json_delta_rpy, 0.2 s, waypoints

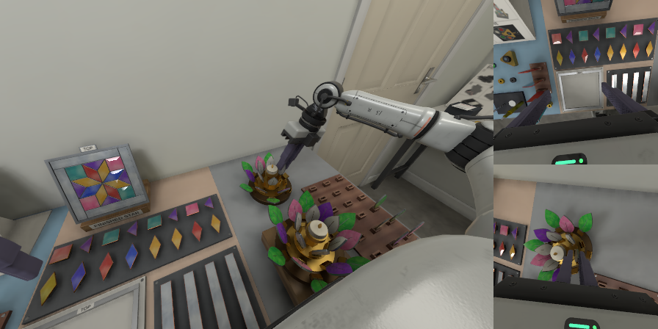R 483 -349 90, 16 26 -95, 4 -96 -26, 15. L 350 270 219, 0 0 -100, 0 -100 0, 128. Base. Camera 145 -37 478, 67 -33 -66, -44 -90 0

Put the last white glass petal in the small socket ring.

{"right": {"position": {"x": -2.3, "y": -3.5, "z": 11.9}}, "left": {"position": {"x": 0.2, "y": 0.0, "z": -0.1}}, "base": {"forward": -0.1, "left": 0.1, "turn_left": 0.0}}
